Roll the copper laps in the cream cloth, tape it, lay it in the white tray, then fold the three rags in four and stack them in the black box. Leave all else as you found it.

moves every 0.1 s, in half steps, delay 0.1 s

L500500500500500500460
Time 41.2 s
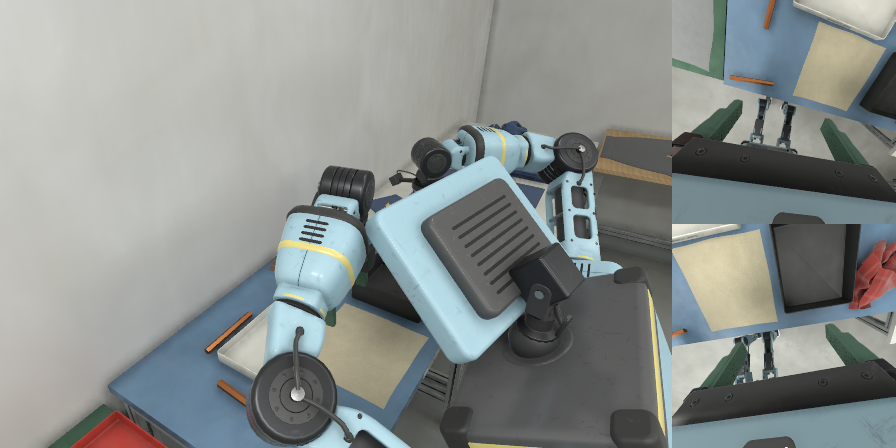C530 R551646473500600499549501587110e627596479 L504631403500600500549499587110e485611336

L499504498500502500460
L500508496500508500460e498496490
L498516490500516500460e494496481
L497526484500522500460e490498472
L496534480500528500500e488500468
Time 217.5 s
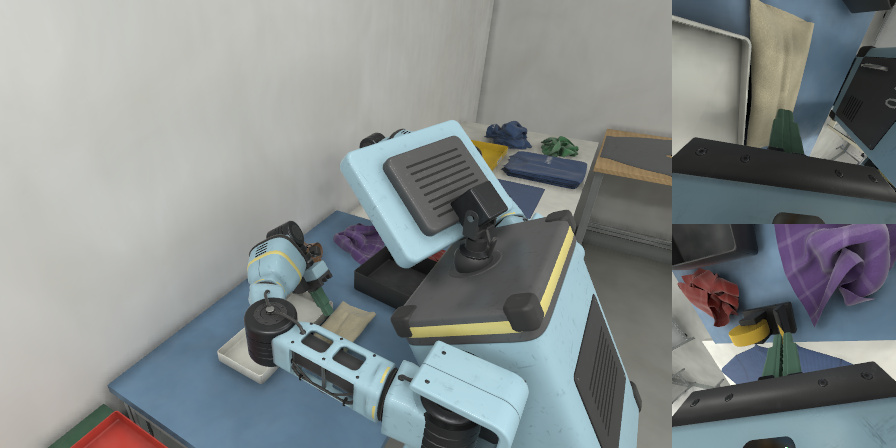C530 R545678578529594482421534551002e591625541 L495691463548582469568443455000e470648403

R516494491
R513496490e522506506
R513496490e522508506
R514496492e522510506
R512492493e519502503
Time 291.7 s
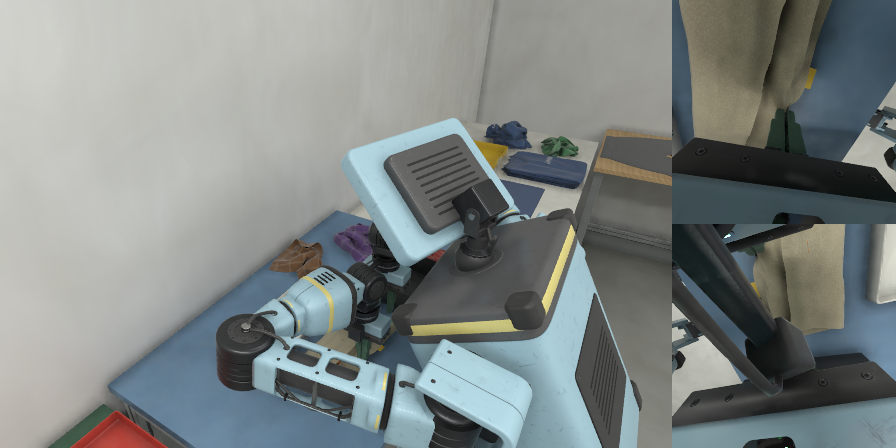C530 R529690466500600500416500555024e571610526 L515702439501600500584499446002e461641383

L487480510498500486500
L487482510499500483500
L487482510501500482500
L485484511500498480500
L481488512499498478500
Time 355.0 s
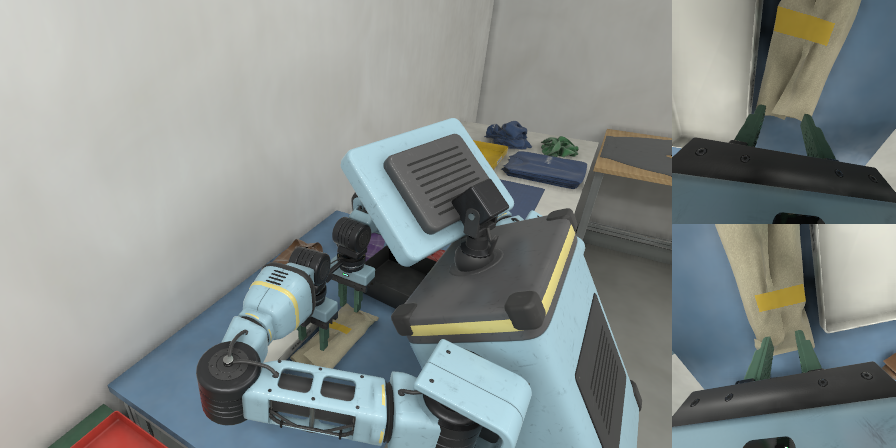C530 R508694472500600500416500555035e562623527 L486694441500600500584500445050e458642369

R497514497 L514516518
R497516497 L518518521e505504526
R497518497 L518516521e506504528
R498518496 L514516518499500498500e505504522
R499514498499500498500 L512516512
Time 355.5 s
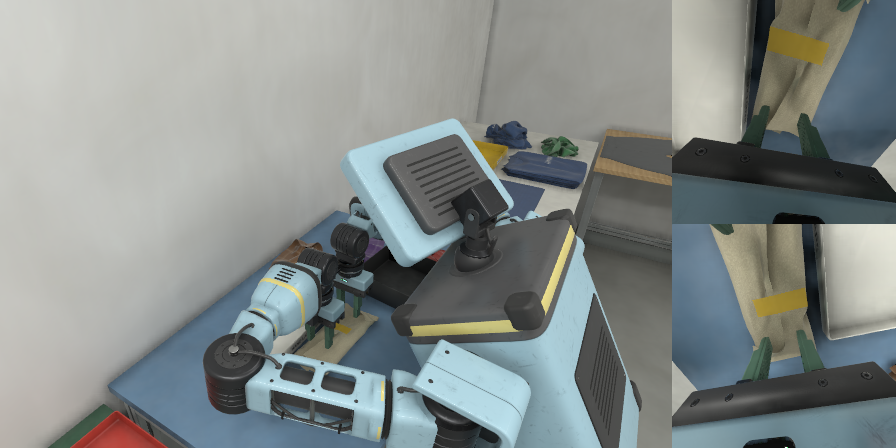C530 R507698472500600500416500555036e560626526 L490698446500600500584500445040e459644375

R497512499 L508514508
R500514500 L503516503
R500510500 L501512502
R500510500 L501510502
R500508500 L500508500
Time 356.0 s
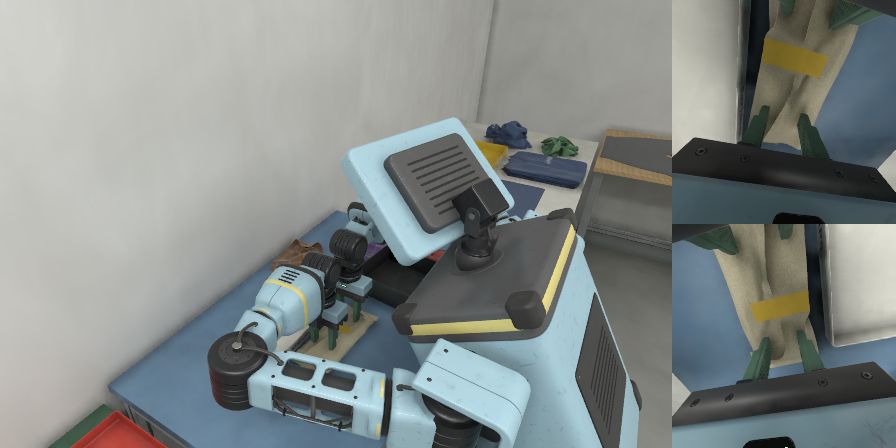C530 R507702471501600499416501555036e559628526 L491702448501600499584499445040e459645378

R500504500 L500506500
hold
hold
hold
R500502500500500500496 L500502500500500500496
hold
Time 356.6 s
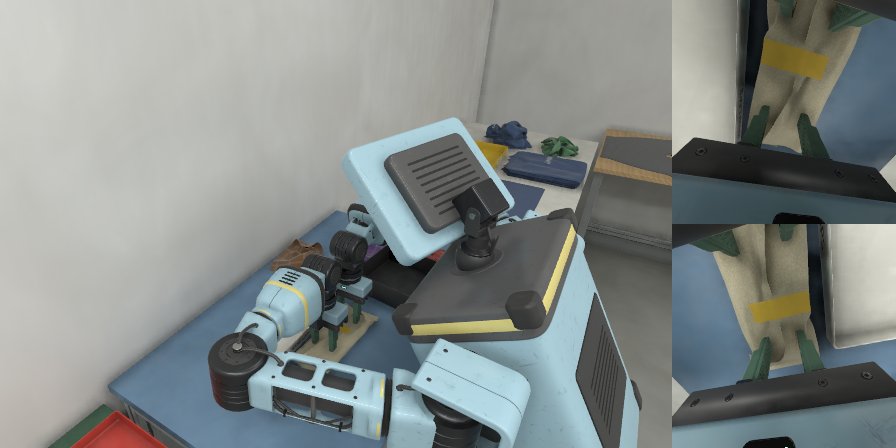C530 R507703471501600499416501555036e558628526 L492703448501600499584499445040e459646378

R500502500500500500496 L500502500500500500496
L499502498500500500496
R500502500500500500496
L500502500499500498496
R500502500500500500496 L500502500
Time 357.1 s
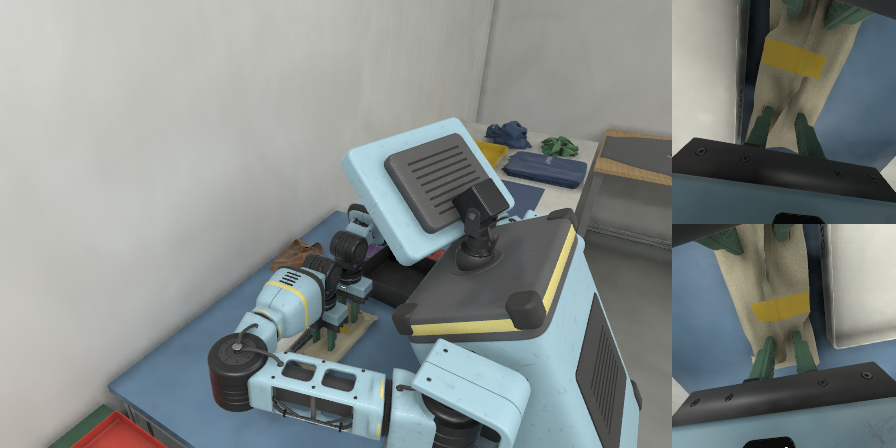C530 R507703471501600499416501555025e558628526 L492703448501600500584499445028e459646378

L500502500498500501496
R500502500500500500496
L500502500500500500496
R499502503500500500496
L498502501500500500496
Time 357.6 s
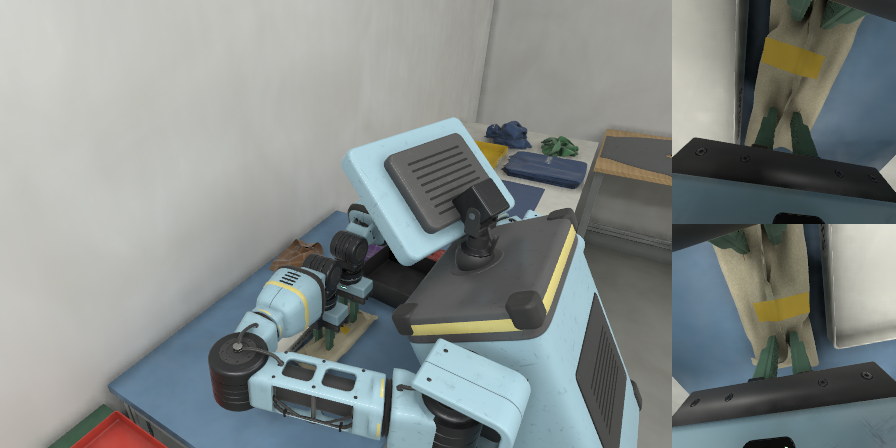C530 R507703471501600499416501555013e558628526 L492703448501600499584499445021e459646378

R498504501500500500496
L498502501500500500496
R500502500500500500497
L498502501500500500496
R499504503500500500497
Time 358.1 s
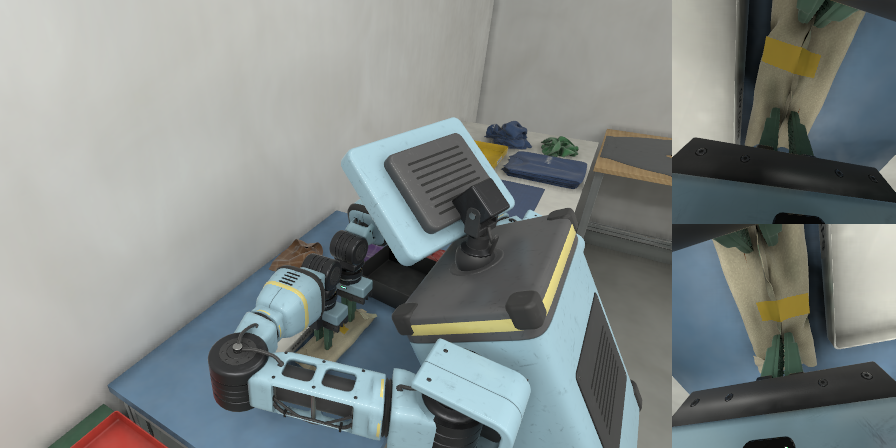C530 R507703471501600499416501555004e558628526 L492703448501600499584499445011e459646378

L500502500500500500497
hold
L498502501500500500497
hold
R501502502500500500506
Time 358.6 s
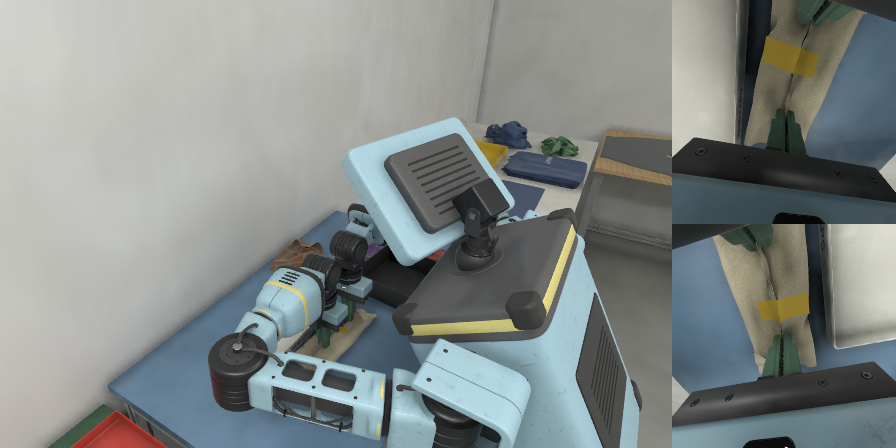C530 R507703471501600499416501555002e558628526 L492702448501600499584498445002e459646378

hold
hold
R500504500 L500502500501500502506
hold
L500502500500500500500
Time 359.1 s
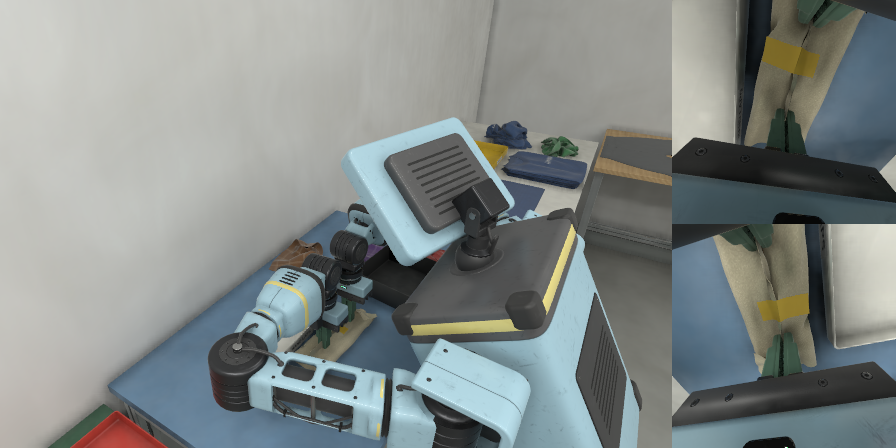C530 R507703471501600499416501555003e559628526 L492703448501600500584499445002e459646378

R502504499
L501502497
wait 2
R502504499
L502502499
hold
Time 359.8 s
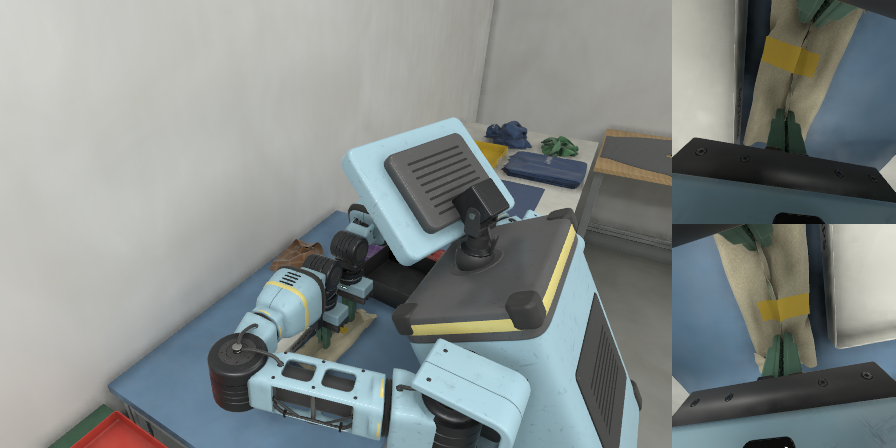C530 R508703471501600499416501555003e559628526 L492703448501600500584499445002e459646378

R502504499
R504504498
L502502499
hold
R503504501
hold
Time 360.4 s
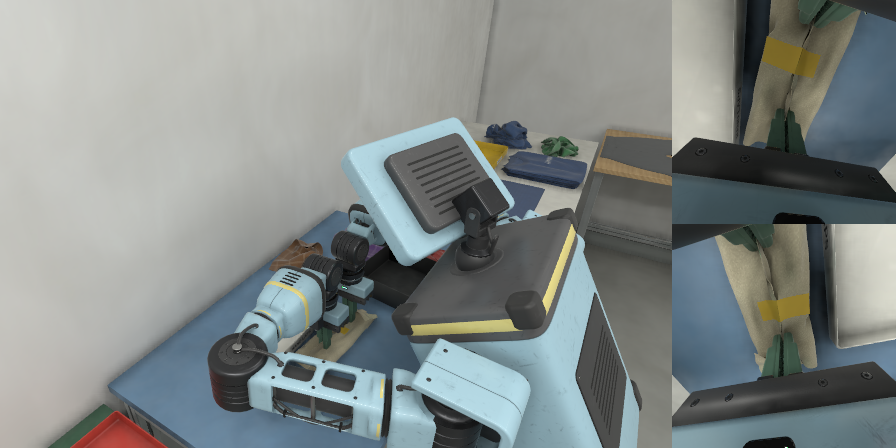C530 R508703471501600499416501555003e559628526 L492703448501600500584499445002e459646378

L502502499
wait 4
L500500500
L500496500
L500492500
L500492500
hold
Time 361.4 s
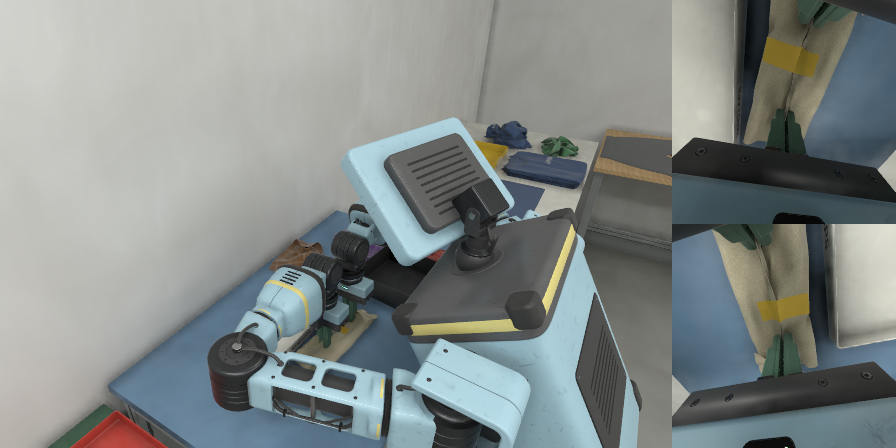C530 R508703471501600499416501555003e559628527 L492701448501600499584499445002e459646378

hold
hold
L498500501500500500540
L498496501
L497494499
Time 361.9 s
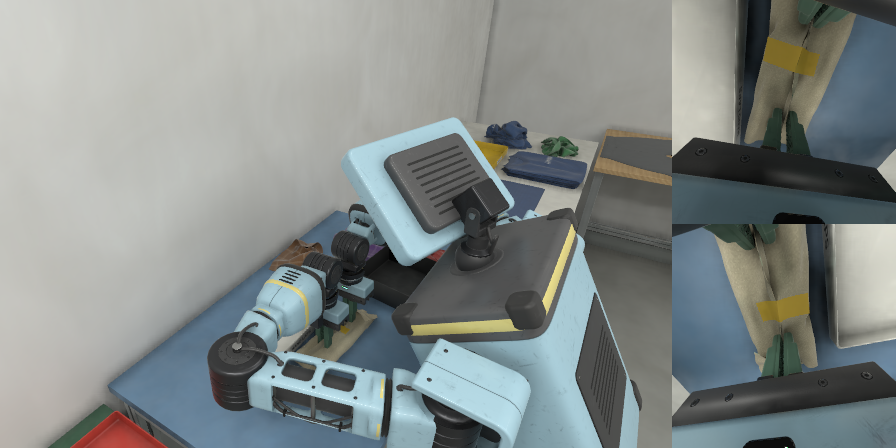C530 R508703471501600499416501555003e559628527 L492701448501600499584499445016e459645378

L495490498
R502504499 L491486495
L484488489
L480492485
L478498479
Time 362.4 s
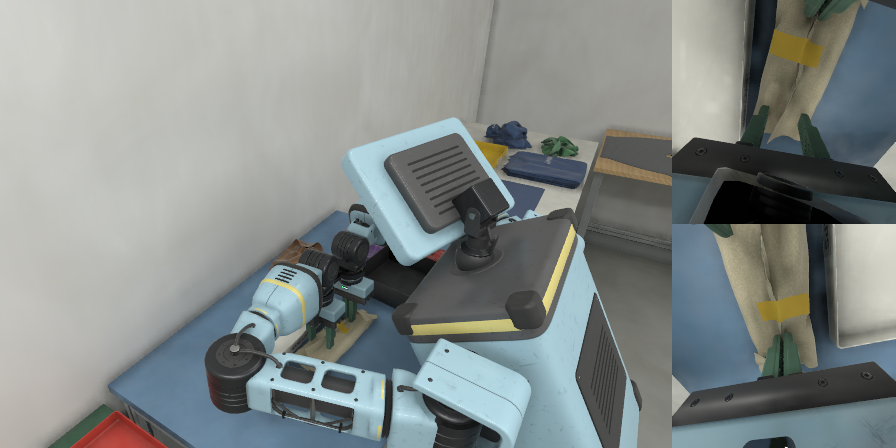C530 R508703471501600499416501555003e559628526 L489698446501600500584499445042e459644376

L478506479
L485514485
L492518491
L495518498
L498512501
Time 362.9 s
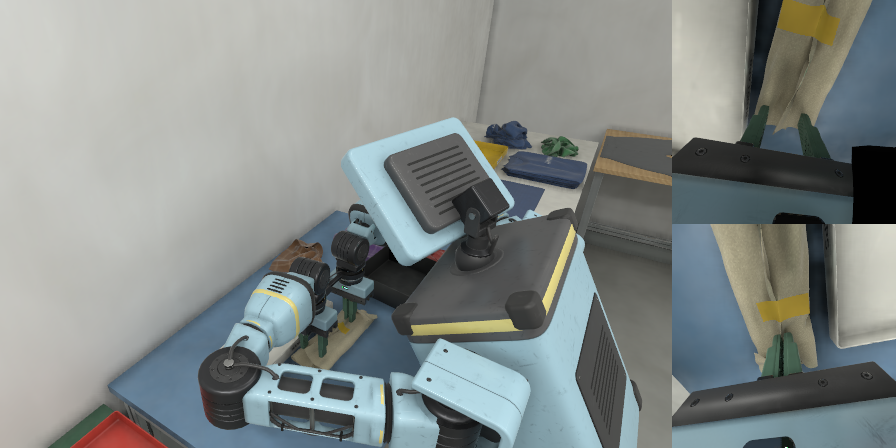C530 R508703471501600499416501555003e559628526 L485701442501600499584499445042e458646370

L500506500
L500502500
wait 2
L500502500
L500504500
L500508500
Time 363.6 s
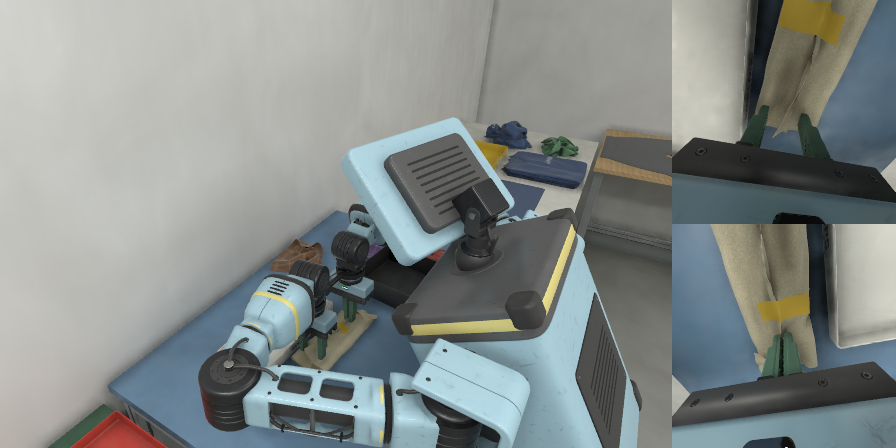C530 R508703471501600499416501555003e559628526 L485702442501600499584499445042e458647370

L500510500
L501516497
L501520497e500502500
L501526497
L501530497
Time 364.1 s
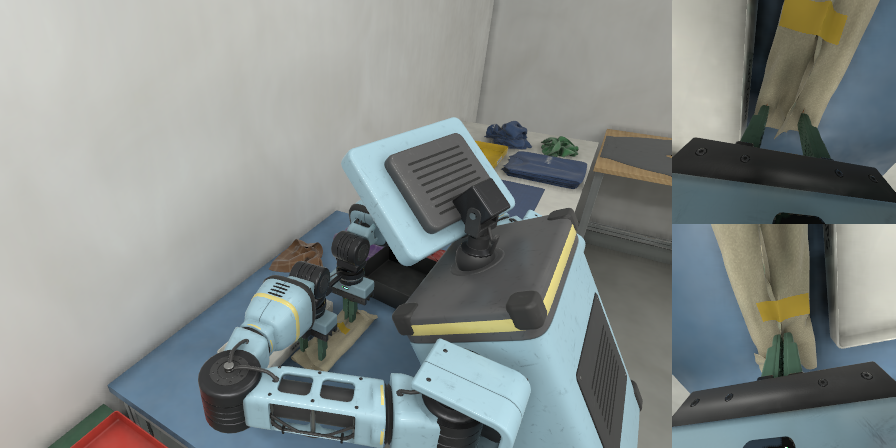C530 R508703470501600499416501555003e559628526 L485703442500600501584500445042e458647369

L501532497
L501534497
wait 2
L501528497
L501522497
L501512497
L501502497
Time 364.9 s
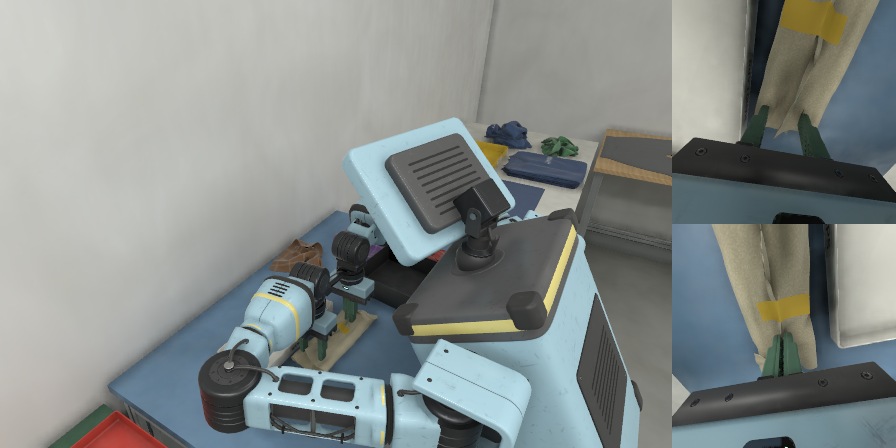C530 R508703470501600499416501555003e559628526 L485703442501600501584500445042e458647369

L500494496
L497490493
L494492492
L493500490
L495508493
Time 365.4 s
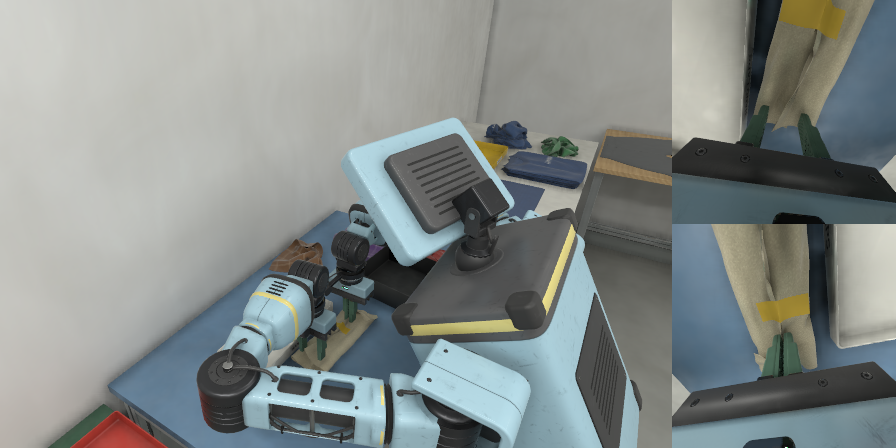C530 R508703471501600499416501555003e559628526 L485701441501600500584499445042e457646368

L498514496
L500514500
L500510500
hold
hold
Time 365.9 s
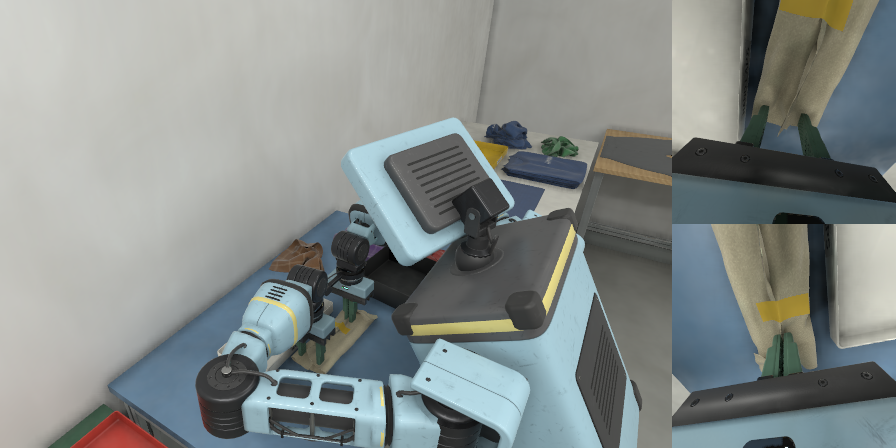C530 R508703471501600499416501555003e559628526 L484704440501600499584499445042e457647367

hold
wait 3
L498502501
L498506501
L500508500
L500510500
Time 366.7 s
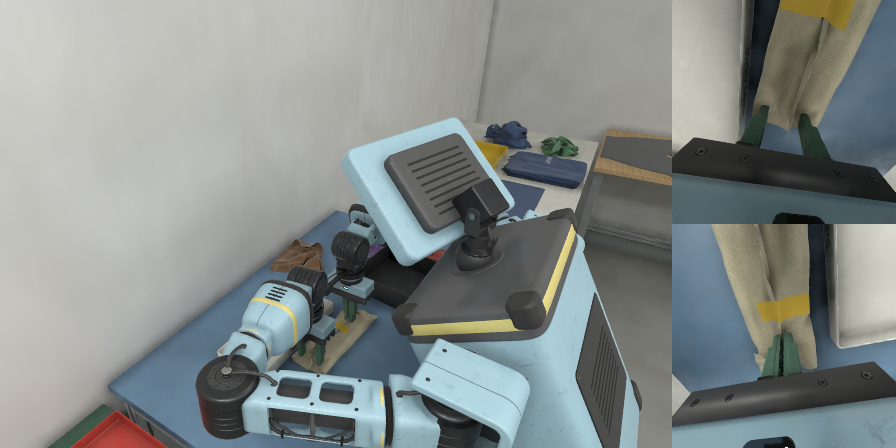C530 R508703471501600499416501555003e559628526 L484704440501600499584499445042e457648367

L500510500
L500510500
L500508500
hold
L500504500
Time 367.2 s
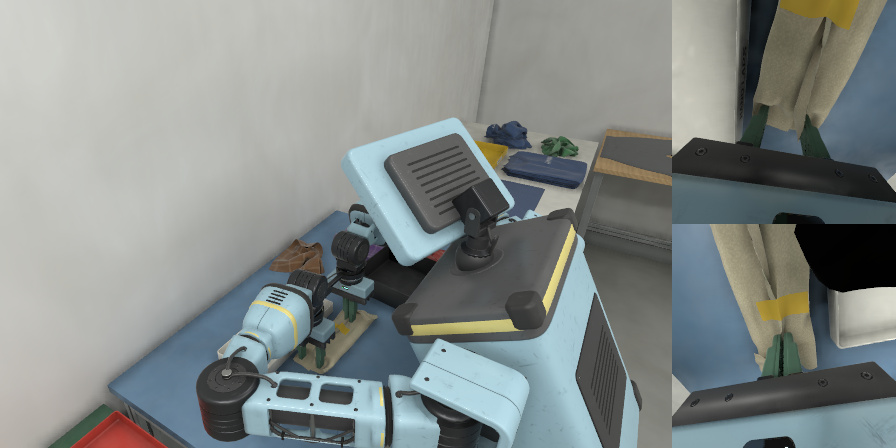C530 R508703471501600499416501555003e559628526 L484707439501600500584499445042e457649367

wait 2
L500504500500500500496
hold
L500504500500500500496
hold
L500504500499500498496
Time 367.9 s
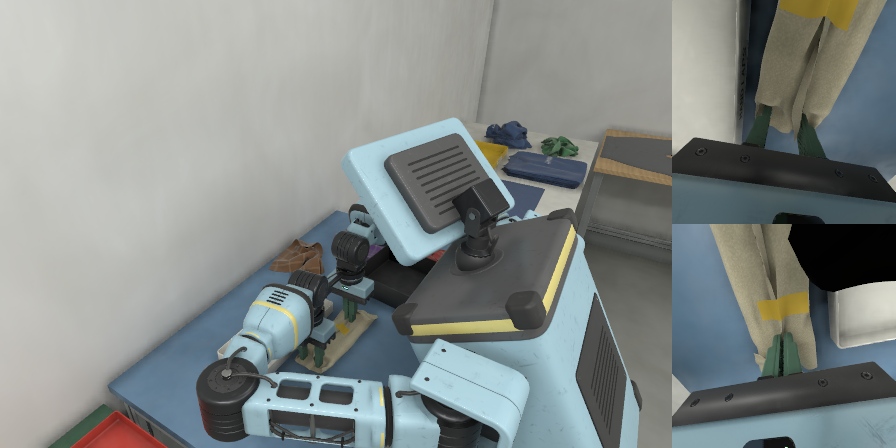C530 R508703471501600499416501555003e559628526 L484707440500600500584500445034e457649367

hold
L497504499498500501496
hold
L500504500500500500496
hold
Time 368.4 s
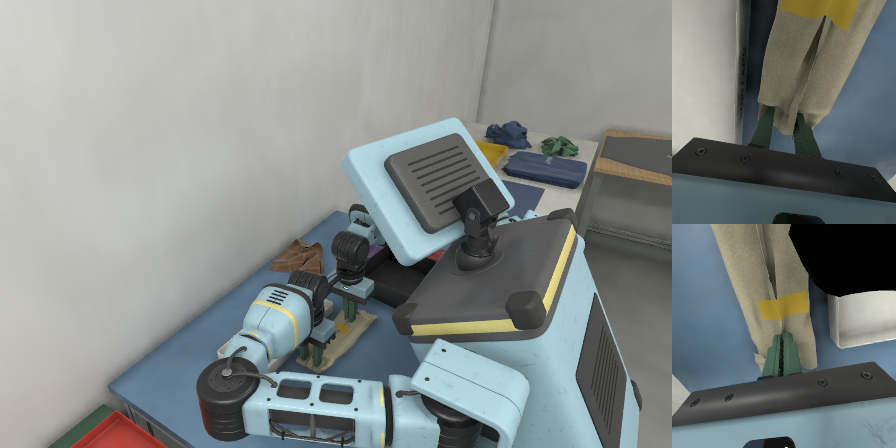C530 R508703471501600499416501555003e559628526 L484707440500600500584500445023e457649367

L500504500500500500496
hold
L500504500499500498496
hold
L497504499498500501496
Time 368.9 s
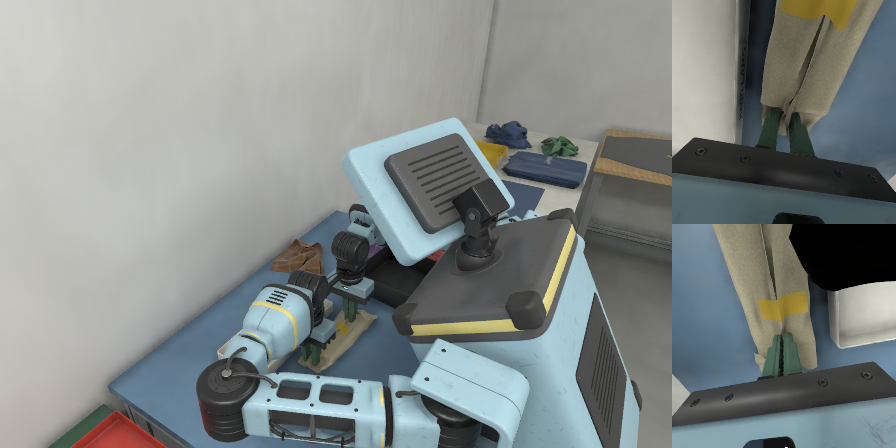C530 R508703471501600499416501555003e559628526 L484707440501600500584499445016e457649367

hold
L500504500500500500497
hold
L500504500500500500497
hold
